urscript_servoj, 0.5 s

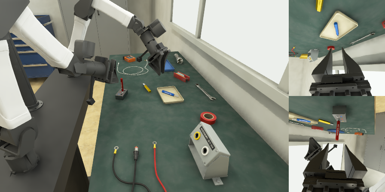R joints 60 5 139 -30 98 3, 295 72 120, 56 72 -41, -79 61 0, 44. L joints 14 26 93 23 69 -26, 529 138 115, 46 -49 -74, 73 68 1, 28. Camera 358 -657 467, 9 85 -52, 99 -12 -2
servoj([1.0543, 0.0895, 2.4250, -0.5199, 1.7052, 0.0555]) # right
rq_move(104) # right
servoj([0.2440, 0.4556, 1.6307, 0.3981, 1.1956, -0.4557]) # left
rq_move(161) # left

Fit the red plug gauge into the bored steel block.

halt
